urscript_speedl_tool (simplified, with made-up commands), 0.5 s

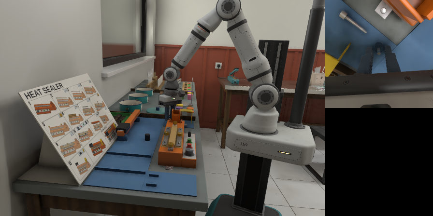R 48 363 1111, -1 100 0, -79 -1 -62, 22. Base. Camera 1201, 1 27 96, 100 -3 0

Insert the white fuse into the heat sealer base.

speedl(in_tool([0.000, 0.000, -0.001, 0.00, 0.00, 0.00]), a=5)
rq_move(218)
set_base([0.000, 0.000, 0.000])
